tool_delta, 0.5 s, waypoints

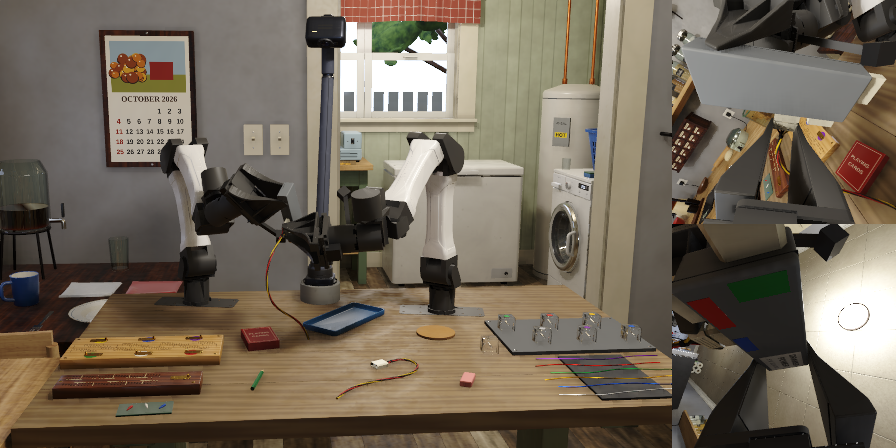R -102 233 1492, 70 -44 -56, 30 -53 79, 44. L -96 299 1476, -99 12 11, 16 88 45, 22. Camera 537, 0 19 98, 100 0 0

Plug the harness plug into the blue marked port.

R501499500500501498490 L499502500499500495490
